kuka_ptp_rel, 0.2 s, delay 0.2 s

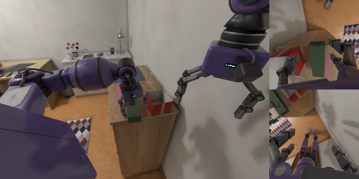R joints 159 50 -123 112 141 -64 62, 414 2 315, 0 0 -100, 0 -100 0, 128. L joints 46 78 -28 123 -102 89 -79, 470 275 112, 19 -4 -98, -75 64 -17, 104. Torso joints 524. Camera 112 48 533, 69 44 -57, 54 -84 0

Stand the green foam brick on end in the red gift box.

L: PTP_REL {A1 3.00, A2 -1.30, A3 -3.61, A4 0.74, A5 -5.82, A6 3.94, A7 -0.72}
